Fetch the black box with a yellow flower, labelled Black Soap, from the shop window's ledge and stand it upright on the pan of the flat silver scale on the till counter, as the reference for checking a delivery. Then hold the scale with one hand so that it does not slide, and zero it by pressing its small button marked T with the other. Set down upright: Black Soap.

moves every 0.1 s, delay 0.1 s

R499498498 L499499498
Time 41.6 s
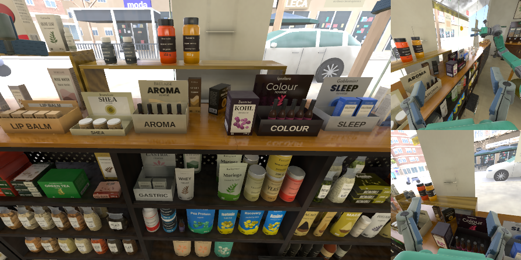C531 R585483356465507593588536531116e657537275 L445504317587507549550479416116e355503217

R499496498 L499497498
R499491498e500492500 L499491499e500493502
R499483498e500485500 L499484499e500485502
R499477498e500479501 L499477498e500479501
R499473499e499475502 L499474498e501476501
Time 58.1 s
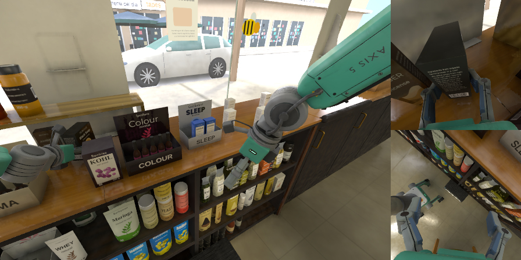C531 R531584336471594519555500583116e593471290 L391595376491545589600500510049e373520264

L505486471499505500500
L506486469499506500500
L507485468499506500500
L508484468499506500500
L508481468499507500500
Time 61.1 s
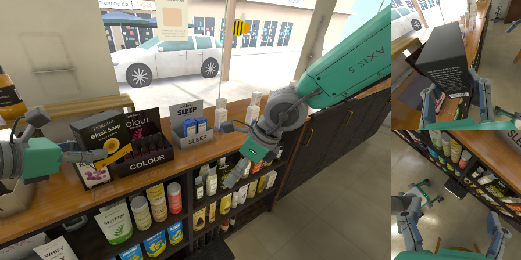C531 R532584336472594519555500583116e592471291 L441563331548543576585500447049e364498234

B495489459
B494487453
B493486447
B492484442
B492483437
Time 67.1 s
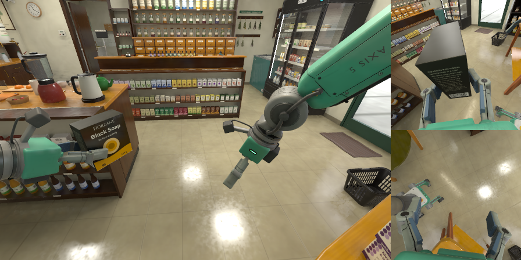C531 R531584336471594519555500583116e591471289 L440563331548543576585500447049e363498230

B519490474
B512493483
hold
hold
hold
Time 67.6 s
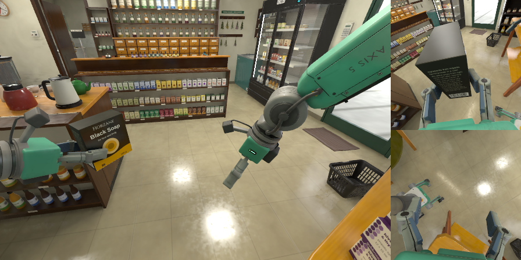C531 R531584336471594519555500583116e591471289 L440563331548543576585500447049e363498234

hold
hold
hold
hold
hold
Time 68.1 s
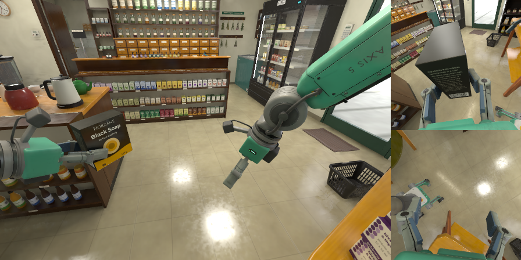C531 R531584336472594519555500583116e593471290 L441563331548543576585500447049e364498235

hold
hold
hold
B503500499
B507500497
B512500495
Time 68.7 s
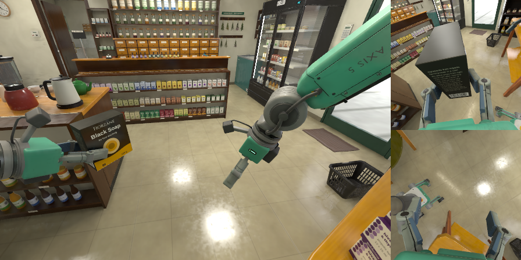C531 R531584336471594519555500583116e592471291 L440563331548543577585500447049e364499235

B516500493
B520500491
B523500489
B527500488
B531500486
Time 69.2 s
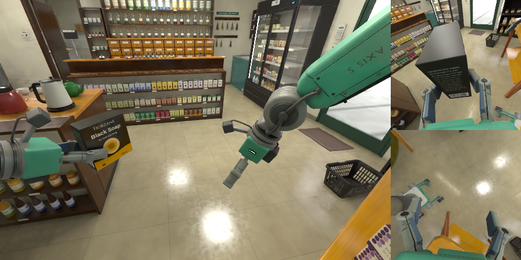C531 R531584336472594519555500583116e593471290 L440563331548543576585500447049e364499234

B535499484
B538499483
B541499482
B545500480
B549499478
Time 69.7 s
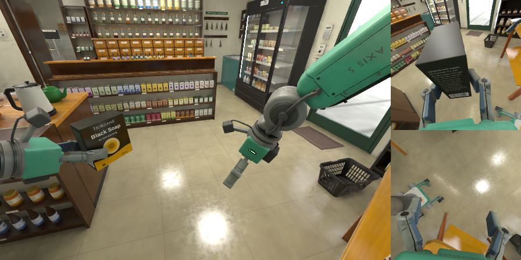C531 R531584336472594519555500583116e593471291 L440563331548543576585500447049e364498236

B552499476
B555499475
B558499474
B560499473
B562498472
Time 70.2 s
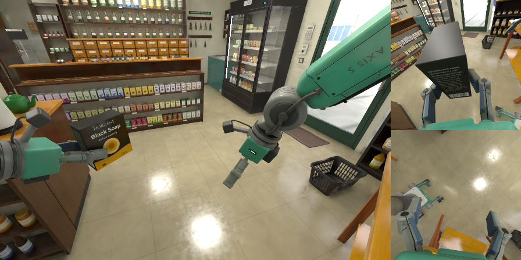C531 R531584336472594519555500583116e593471289 L441563331548543576585500447049e365498231

B565498471
B568498469
B570499468
B572498468
B572498468
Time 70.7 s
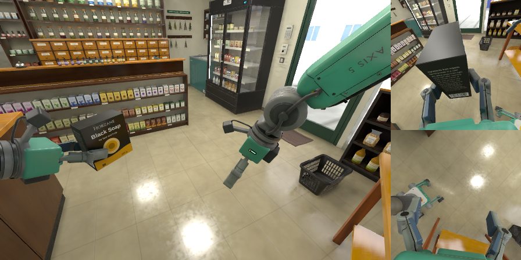C531 R531584336472594519555500583116e593471291 L441563331548543576585500447049e364498236

B574498467
B575498466
B576497465
B578497465
B578498465
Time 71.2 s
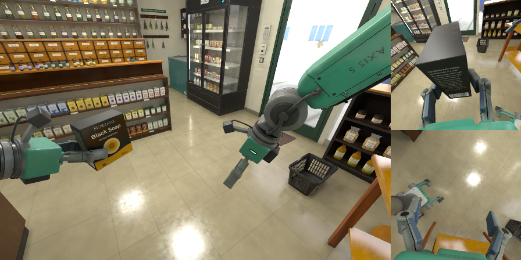C531 R532584336472594519555500583116e594471288 L441563331548543576585500447049e366498230

B579498464
B578498464
B579498465
B578498465
B579497465
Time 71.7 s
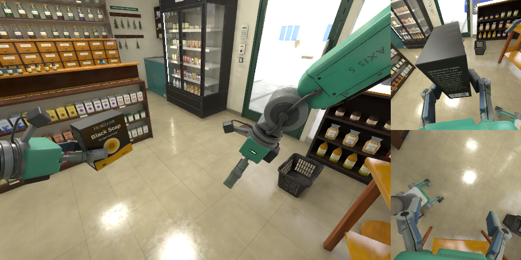C531 R531584336472594519555500583116e594471288 L441563331548543576585500447049e366498230

B578497465
B576498466
B574498466
B574498466
B573498467
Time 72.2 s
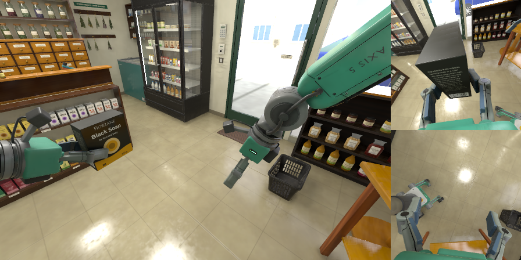C531 R532584336472594519555500583116e593471288 L441563331548543576585500447049e366498230

B571498468
B569498469
B568498470
B565499471
B562499472
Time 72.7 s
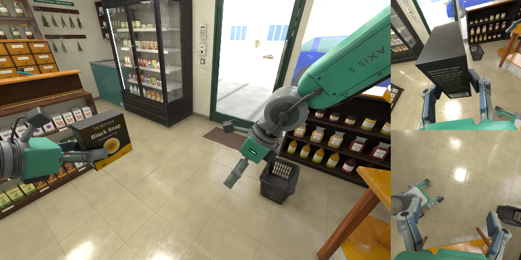C531 R531584336472594519555500583116e593471288 L441563331548543576585500447049e365498231

B560499473
B558498474
B554499475
B551499477
B548499478
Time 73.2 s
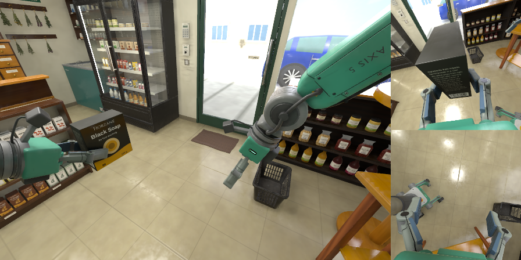C531 R531584336472594519555500583116e593471288 L441563331548543576585500447049e365498231

B544499480
B541499481
B538500483
B535500484
B530500486
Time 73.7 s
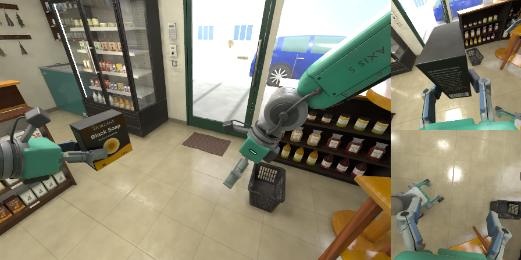C531 R531584336471594519555500583116e593471289 L441563331548543576585500447049e364498232

B526499488
B523500490
B519500492
B515500493
B511500495
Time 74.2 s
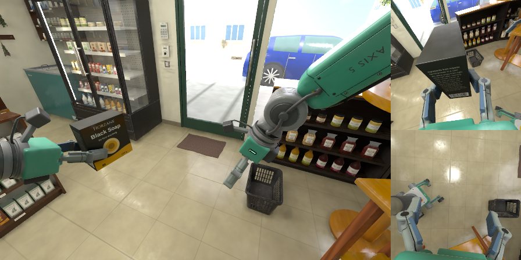C531 R531584336471594519555500583116e592471290 L441563331548543576585500447049e364498235

B507500497
hold
B502500500
B505500501
B509500501
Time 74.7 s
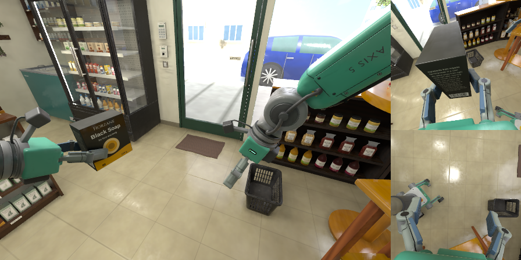C531 R531584336471594519555500583116e593471290 L441563331548543576585500447049e364498235

B513500502
B518501502
B522501502
B526501503
B529501504
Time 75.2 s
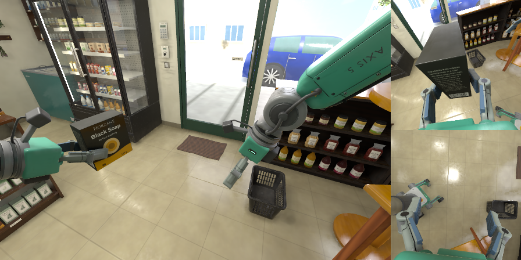C531 R531584336471594519555500583116e593471289 L440563331548543576585500447049e364499234

B533501504
B537501504
B541501505
B544501505
B547501505
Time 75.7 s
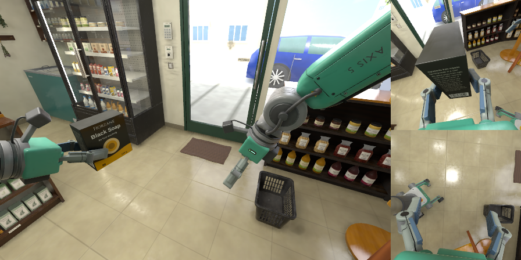C531 R531584336471594519555500583116e593471288 L440563331548543576585500447049e365499234

B550501506
B553502507
B556502507
B559502507
B561502507
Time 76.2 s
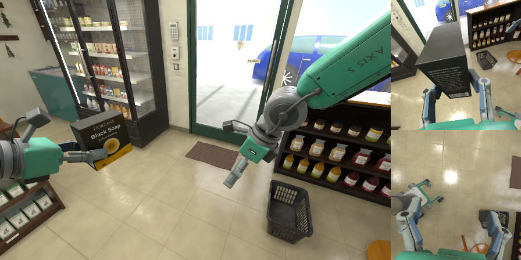C531 R531584336471594519555500583116e593471287 L440563331548543577585500447049e365498233

B564502507
B566502507
B568502508
B570502509
B572502509
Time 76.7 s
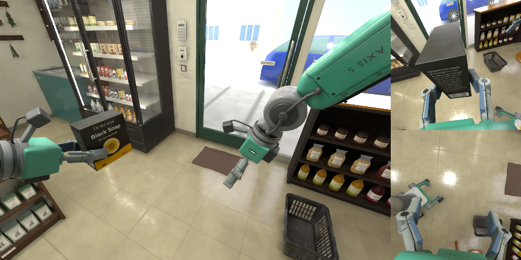C531 R531584336471594519555500583116e594471287 L440563331548543576585500447049e365498232

B574502508
B575502508
B576502509
B577503510
B578503509
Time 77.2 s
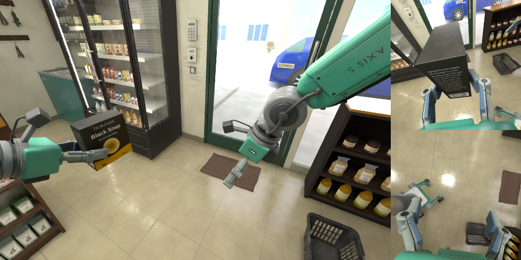C531 R531584336471594519555500583116e594471286 L440563331548543576585500447049e365498232

B577503509
B578502509
B579502509
B579502509
B578503510
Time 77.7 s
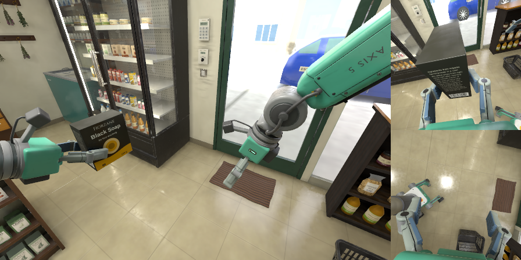C531 R531584336471594519555500583116e594471286 L440563331548543577585500447049e365498232

B577503510
B577503509
B576502508
B575502509
B574502509
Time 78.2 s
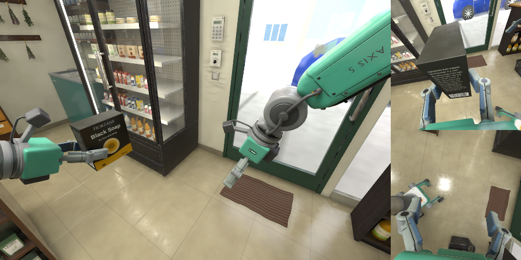C531 R531584336472594519555500583116e593471290 L441563331548543576585500447049e364498235

B572503508
B571502508
B569502508
B566502508
B564502508
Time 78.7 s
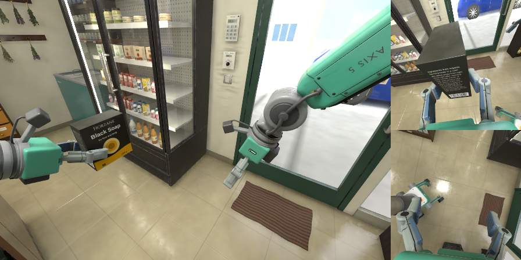C531 R531584336472594519555500583116e593471290 L441563331548543576585500447049e364498235

B562502508
B559502507
B556502506
B553501506
B551501506
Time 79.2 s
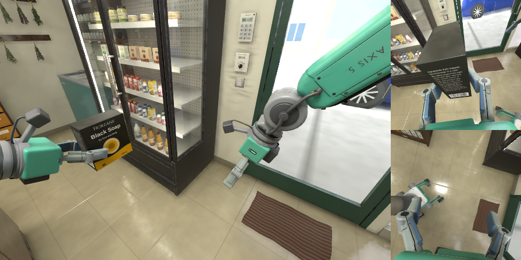C531 R531584336472594519555500583116e594471287 L441563331548543576585500447049e365498232

B548501506
B544502505
B540502505
B537501504
B534501504
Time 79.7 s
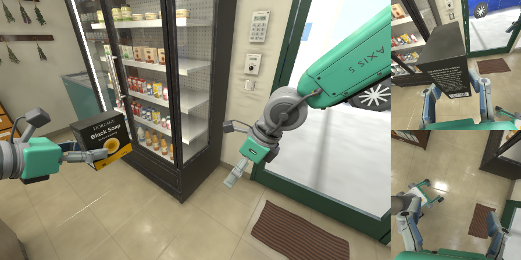C531 R531584336472594519555500583116e593471288 L441563331548543576585500447049e364498233

B530501504
B526501503
B522500502
B518500502
B514500502
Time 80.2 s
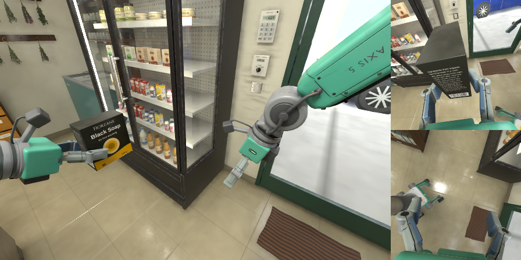C531 R531584336472594519555500583116e593471289 L441563331548543576585500447049e364498234

B510500501
B506500501
hold
hold
hold
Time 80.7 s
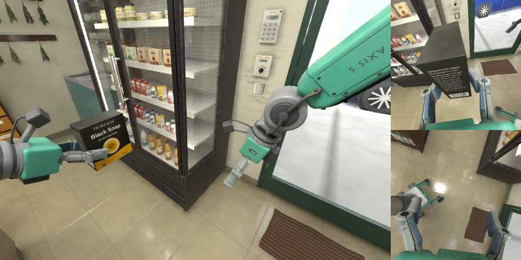C531 R531584336472594519555500583116e593471290 L441563331548543576585500447049e364498235

B502500501
B507500504
B514500508
B522501513
B530501517
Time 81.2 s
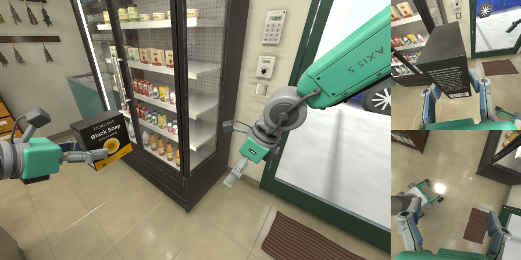C531 R531584337471594519555500583116e592471291 L440563332548543577585500447049e364499236

B536502521
B542502525
B548503528
B554503531
B558503534
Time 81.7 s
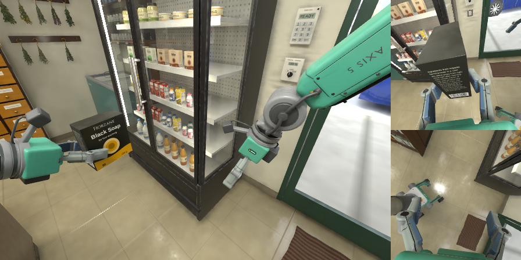C531 R531584336471594519555500583116e594471287 L440563332548543577585500447049e364499235

B563503537
B566504539
B570504541
B572504542
B574505543
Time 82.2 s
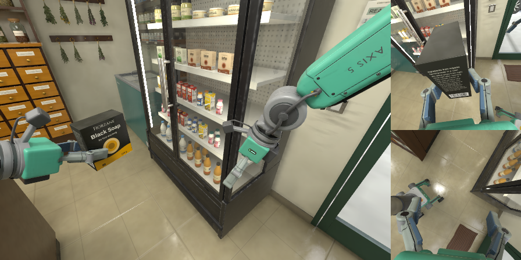C531 R531584336471594519555500583116e592471290 L440563331548543576585500447049e363499235

B574505544
B574505544
B574505543
B573505543
B570504542
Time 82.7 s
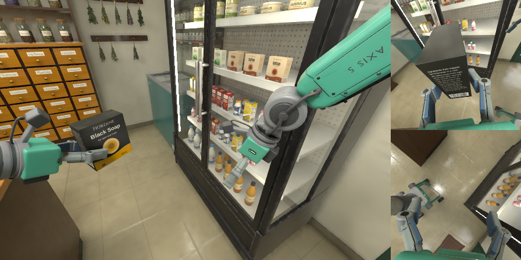C531 R531584336471594519555500583116e594471285 L440563331548543576585500447049e365499233

B568504540
B564504537
B560503535
B556503533
B550502529
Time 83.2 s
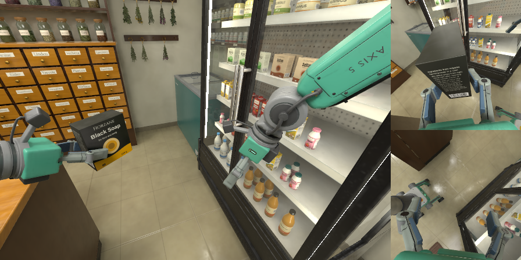C531 R531584336472594519555500583116e594471286 L441563331548543576585500447049e365498234

B544502526
B538502522
B531502519
B524501515
B517500510
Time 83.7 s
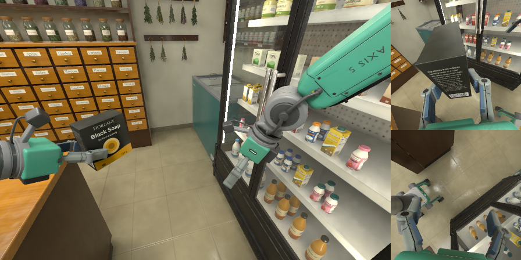C531 R531584336472594519555500583116e594471288 L441563331548543576585500447049e365498234

B510500505
hold
hold
hold
hold
